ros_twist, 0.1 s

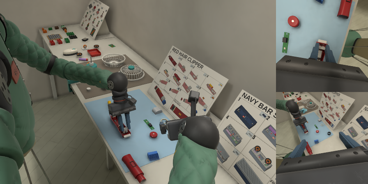R 578 -247 300, 38 76 -52, 92 -35 15, 110. L 528 72 49, 2 -34 -94, -100 -5 0, 21. Camera 189 -717 785, 38 75 -54, 90 -43 3

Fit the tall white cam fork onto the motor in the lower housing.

right_twist: {linear: {x: 0.000, y: 0.001, z: 0.000}, angular: {x: 0.00, y: 0.00, z: 0.00}}
right_gripper: {position: 0.110}
left_twist: {linear: {x: 0.002, y: 0.003, z: -0.028}, angular: {x: 0.00, y: 0.00, z: 0.00}}
left_gripper: {position: 0.016}
